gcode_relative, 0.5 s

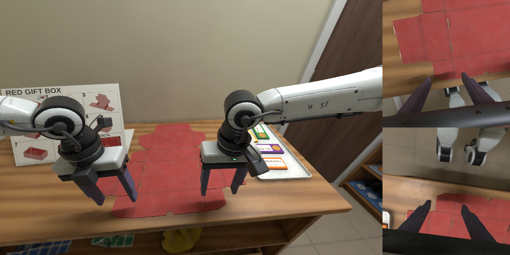R 379 -124 69, 0 6 -100, 5 100 6, 80. L 394 161 70, 0 -6 -100, -6 -100 6, 80. Base. Camera 157 -12 452, 81 -11 -57, -14 -99 0

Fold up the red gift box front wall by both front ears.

T1 G91 G1 X2.6 Y2.0 Z-29.5 A0.5 B-0.1 C-0.5 S79.5
T2 G91 G1 X3.1 Y1.9 Z-30.4
